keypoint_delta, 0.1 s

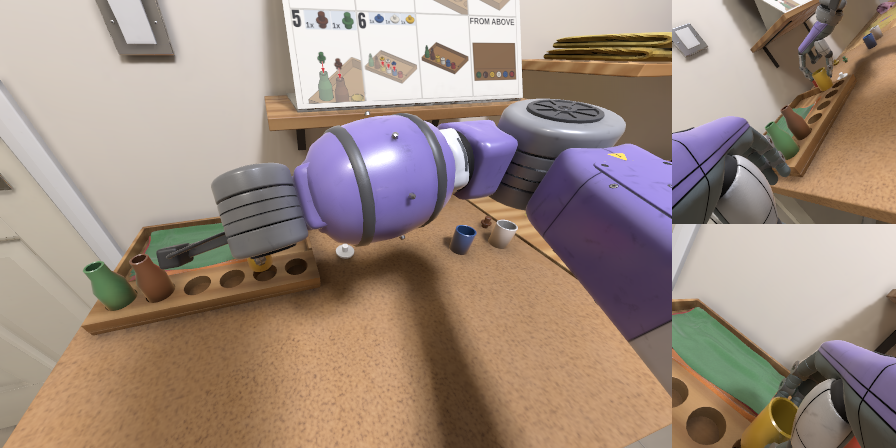R -138 272 310, -11 96 25, -37 -27 89, 36, tips 14 20 124, 24 71 125, 7 71 125, -10 43 56. L -456 277 71, 16 94 30, -44 34 -83, 51, tips 15 -14 124, 21 -80 125, 4 -80 125, -13 -81 122. Base. Head -17 36. Camera 374, 0 59 81, 100 0 0

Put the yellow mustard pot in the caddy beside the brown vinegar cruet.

R462502490493496513502504486t501517496i499493499m500493498r500500500 L500500500502499504498502497t500500500i500501500m500501500r500501500
